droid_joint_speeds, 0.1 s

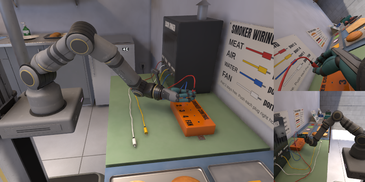R joints 27 51 29 102 29 -74 56, 650 -123 122, 100 -1 0, -1 -100 0, 8, tips 12 26 105, 20 47 105, 5 46 105. Torso joints 539. Base. Camera 378 -700 456, 9 88 -46, 99 -11 -3

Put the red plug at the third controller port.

[0.00, 0.00, 0.00, 0.00, 0.00, 0.00, 0.00, 1.00, 0.000, 0.000, 0.000, 0.000, 0.000, 0.000, 0.000, 0.000, 0.000, 0.000, 0.000, 0.000, 0.00]
